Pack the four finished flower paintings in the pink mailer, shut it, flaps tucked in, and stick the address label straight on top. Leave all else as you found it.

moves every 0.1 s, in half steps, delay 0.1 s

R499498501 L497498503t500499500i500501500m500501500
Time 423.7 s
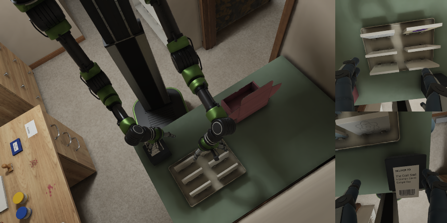C562 R434801355504600499412503453126t500425646i512574647m488574647e367738419 L496786334502600493404500471126t500575645i512426647m488426647e477716421

R499490499499500499500 L501490516499500499500t500491500i500509500m500509500
R496476493494500497500 L506478537496500499500t500488500i500512500m500512500
R494462489490500496500 L512462565490498496500t500489500i500511500m500511500
R494452486486500494500 L519446592486496494500t500489500i500511500m500511500
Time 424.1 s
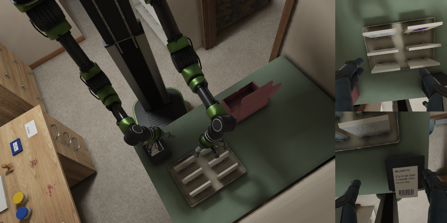C562 R434798353506600496412503453126t500425646i512574647m488574647e366738420 L497783339503600491404500470110t500564646i512437647m488437647e476723428

R493442482482500493500 L523436613480496492500t500489500i500511500m500511500
R493432476477502492500 L529430627473494490500t500489500i500511500m500511500
R493424470472502492500 L533430631467494487500t500489500i500511500m500511500
R493420470466502489500 L537430633466492486500t500489500i500511500m500511500
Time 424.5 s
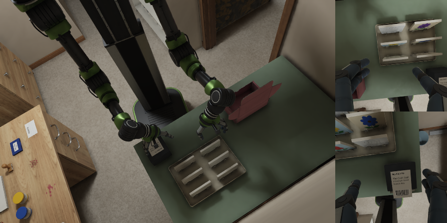C562 R433786349510598483411501453126t500425646i512574647m488574647e364740422 L503771359509596475406501467085t500552646i512450647m488450647e470738451

R493416468462502487500 L544434634463492483500t500489500i500511500m500511500
R491414469460502486500 L550438634460492483500t500498500i500502500m500502500
R493414468460500486500 L557444633460492483500t500487498i500510499m500510499
R491414469460500486500 L566448630460492483500t500499500i500501500m500501500
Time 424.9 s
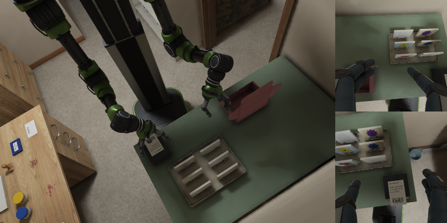C562 R432771342518590460411497454126t500425646i512574647m488574647e361742427 L512760382520586454407501462068t500543646i512458647m488458647e462746472

R493418468463500486500 L576454626462492485500t500486498i500511499m500511499
R491422469467502487500 L584460620466492486500t500501500i500501500m500501500
R493430470472502489500 L590466614470494487500t500501500
R494436475477502492500 L592470606474494489500i500497500m500497500
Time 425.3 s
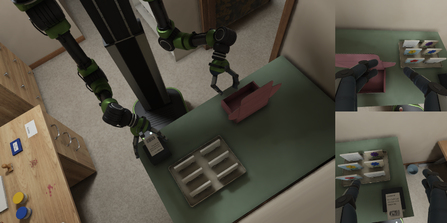C562 R431757336524578442411495456126t500425646i512574647m488574647e359743429 L526752404529572437409500458056t500537645i512464646m488464646e456747482

R496446479482500493500 L585476590482496490500
R496454482486500494500 L571482570487496493500
R496468487492500497500 L550488546
R497480494
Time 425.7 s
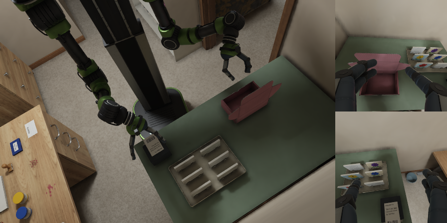C562 R431748332527571435410494456126t500425646i512574647m488574647e359743428 L540749417533564431410500457060t500539645i512462646m488462646e460747483

R497492500497500500500 L507496510
hold
hold
hold
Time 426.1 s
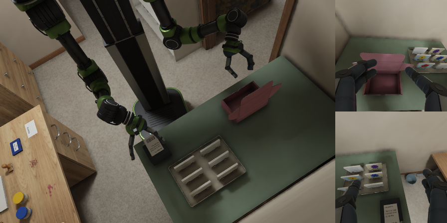C562 R431747332527571434410494456126t500425646i512574647m488574647e359743428 L541748418534564431410500456060t500539645i512462646m488462646e461747483

R497498503
hold
R494498503 L496498501
R494498503
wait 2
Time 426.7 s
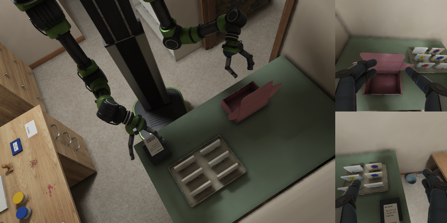C562 R430747332527571434410494456126t500425646i512574647m488574647e359743428 L541748418534564431410500456060t500539645i512462646m488462646e461747483

R497498503
hold
B500501500
B499507503
B498519509
B497531515
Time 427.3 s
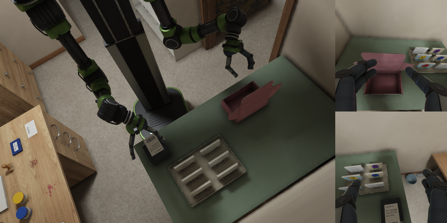C562 R434747333528571435411494455126t500425646i512574647m488574647e363743429 L543748420535564432411501455060t500539645i512462646m488462646e464747485

B496542519
B494549522
B494552524
B494551523
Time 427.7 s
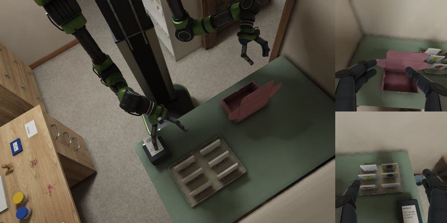C562 R465747346532571437414493450126t500425646i512574647m488574647e385743436 L568749440539564434414500449060t500539645i512462646m488462646e483747498

B495546521
B496537517
B497525512
B498512506
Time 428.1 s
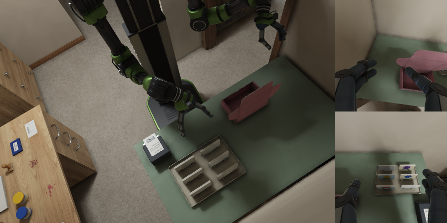C562 R488747357535571438417493445126t500425646i512574647m488574647e403743442 L586749456542564436416500445060t500539645i512462646m488462646e497747510

hold
hold
hold
hold
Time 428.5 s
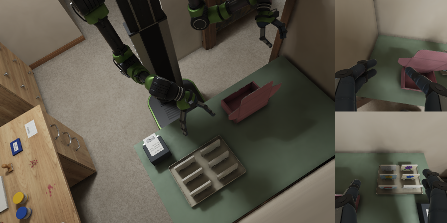C562 R486747356535571439417494445126t500425646i512574647m488574647e404743443 L585748456542564436417500445060t500539645i512462646m488462646e498747510

hold
hold
hold
hold
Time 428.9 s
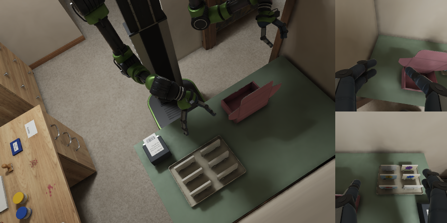C562 R488747357535571438417493445126t500425646i512574647m488574647e404743443 L586748457542564436417500445060t500539645i512462646m488462646e498747510

hold
hold
hold
hold
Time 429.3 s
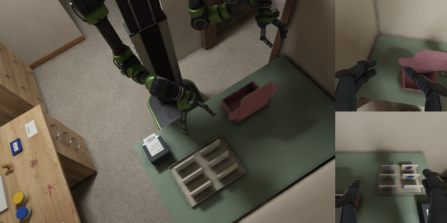C562 R487747357535571439417494445126t500425646i512574647m488574647e404743443 L586748456542564436417500445060t500539645i512462646m488462646e498747510

R500502503 L500502503
R498512501e502512499 L498512501e500514500
R497526502e502528499 L496526501e500528500
R496540501e502542499 L496540501e500544500
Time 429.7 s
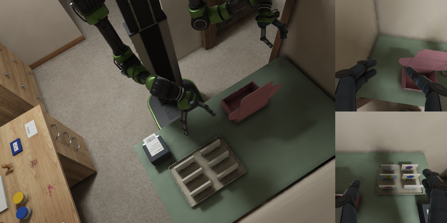C562 R488750357535571439417493445126t500425646i512574647m488574647e404745443 L586751457542564436417500445060t500539645i512462646m488462646e498749510

R496550501e500548500 L496550501e500548500
R497558500e498550501 L498558501e497550500
R498556501e498550501 L498554501e497550500
R498550501e500550500 L497550502e500550500
